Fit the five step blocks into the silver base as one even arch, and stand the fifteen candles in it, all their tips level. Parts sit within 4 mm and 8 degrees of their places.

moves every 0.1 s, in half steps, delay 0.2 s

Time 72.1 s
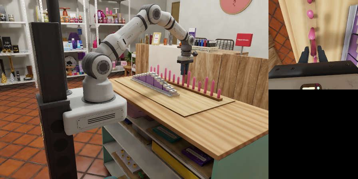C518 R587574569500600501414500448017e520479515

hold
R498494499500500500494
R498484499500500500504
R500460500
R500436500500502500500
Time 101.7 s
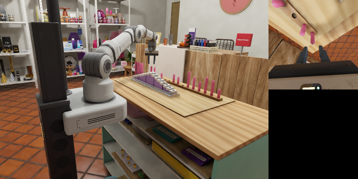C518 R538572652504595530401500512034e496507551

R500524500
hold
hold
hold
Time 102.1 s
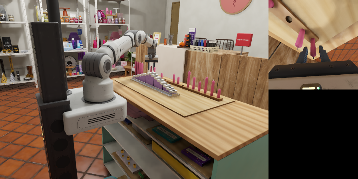C518 R538584653504596529401500512034e497513553

R501498498500500500476
hold
R500498500
hold
hold
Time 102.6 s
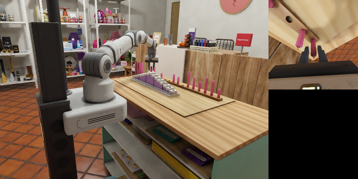C518 R538584653504596529401500512022e497512552

hold
R498498499
R500492500500500500494
R500478500500500500504
R501454498500498500500
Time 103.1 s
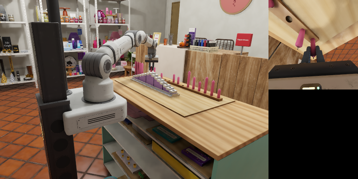C518 R538583653504596529401500512015e496512553

R499428496500494500500
R496406493500486500500
R492396483500480500500
R490396470500478500500
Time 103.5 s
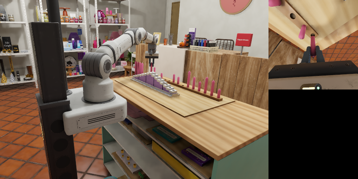C518 R538570652503595530400501508015e496507551

R486402454500478500500
R480416436500478500500
R474430420500478500500
R469446408498478499500
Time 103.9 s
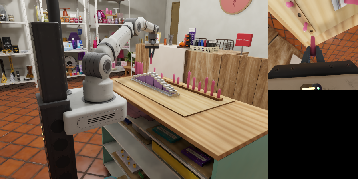C518 R535550644498595530400501492015e494489543

R467456402498476499500
R468462400498476501500
R470462398499478502500
R468464398499478502500
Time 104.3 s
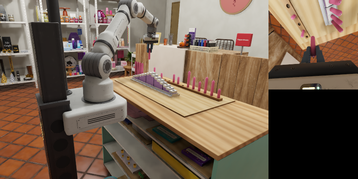C518 R529542627495595529403501478015e490471531

R468472400498478499500
R468490400498476499500
R471520409498476499500
R481560434498478501500
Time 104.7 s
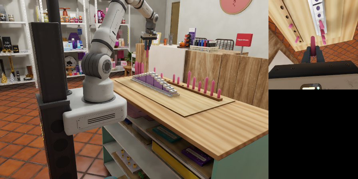C518 R523535606490595528407501463015e484456514

R489590464498482501500
R496604486500488500500
R499596496
R498574499
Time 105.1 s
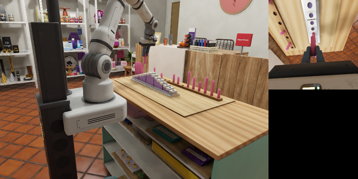C518 R519548594485596525414500450015e483451508

R500550500
R500524500
R500506500500500500500
hold
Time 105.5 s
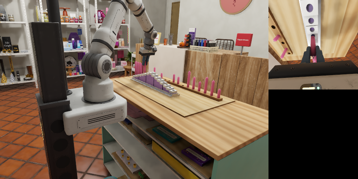C518 R519563594486596526414501449015e486455513

hold
R500500500
R498504499
R498508499
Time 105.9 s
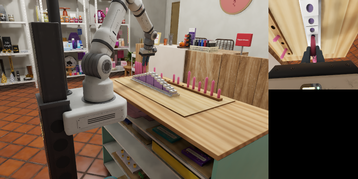C518 R519563594485596526414501448015e486456513

R498512499
R498512499
R500512500
R500512500
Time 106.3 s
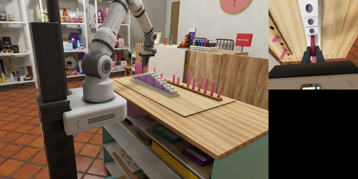C518 R518565594485596525414501448015e486456514

R500512500
R500512500
R500508500
R500504500
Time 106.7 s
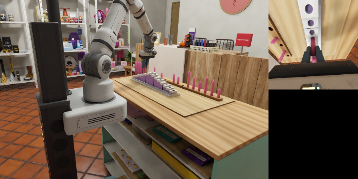C518 R518567594485596526414501448015e487457515

hold
hold
R500502500500500500519
hold
hold
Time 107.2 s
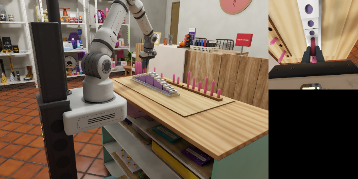C518 R518568594485596526414501448015e487457515

hold
hold
hold
R500488500
R500466500
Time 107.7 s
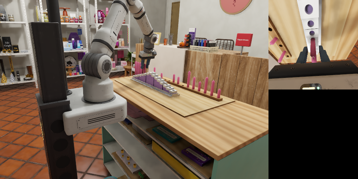C518 R518568594485596526414501448034e487457515

R501438498
R502414499
R519412497496500499500
R555430497491500495500
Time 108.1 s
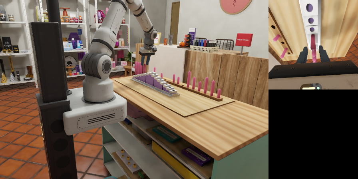C518 R518559593486596526414501448034e486455513

R587462495488500492500
R605494494484500491500
R608512491484500491500
R610520491484500489500
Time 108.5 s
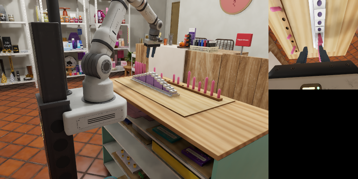C518 R531547593489597520414501448034e487454510

R610520491484500489500
R608522493484500489500
R604532494486500490500
R595550493488500492500
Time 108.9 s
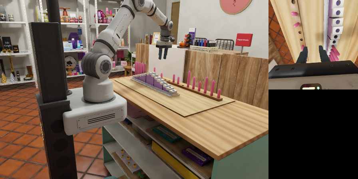C518 R556551591496600507414500448034e501467519

R578568495491500493500
R553588496
R528598497
R511602499
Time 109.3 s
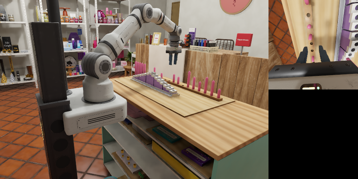C518 R572562590500600500414500448034e510477524

R504592501
R500572500500502500500
R498546499
R498520499
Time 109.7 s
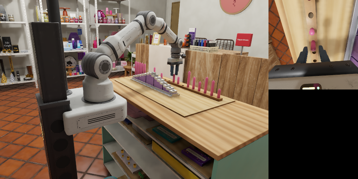C518 R574582590500600500414500448034e515486527

hold
R500498500
hold
R500500500500500500476
hold
